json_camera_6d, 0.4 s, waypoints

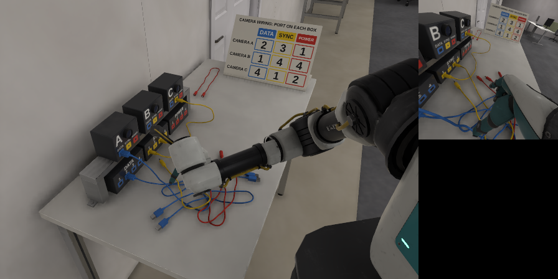R -76 87 926, -34 60 72, 51 -53 68, 68, tips 15 -11 124, 15 101 125, 6 43 74, -10 40 66, -21 39 59. Base. Camera 722, 1 -79 -62
{"arm": {"position": [-0.076, 0.087, 0.926], "rotation": [-0.789, -0.601, 0.128, 0.511, -0.526, 0.680], "gripper": 0.068, "thumb": [0.015, -0.011, 0.124], "index": [0.015, 0.101, 0.125], "middle": [0.006, 0.043, 0.074], "ring": [-0.010, 0.040, 0.066], "little": [-0.021, 0.039, 0.059]}, "base": [0.000, 0.000, 0.000]}

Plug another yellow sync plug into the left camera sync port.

{"arm": {"position": [-0.072, 0.070, 0.936], "rotation": [-0.820, -0.567, 0.074, 0.471, -0.596, 0.650], "gripper": 0.057, "thumb": [0.015, -0.001, 0.124], "index": [0.015, 0.091, 0.126], "middle": [0.007, 0.043, 0.074], "ring": [-0.010, 0.040, 0.066], "little": [-0.021, 0.039, 0.059]}, "base": [0.000, 0.000, 0.000]}
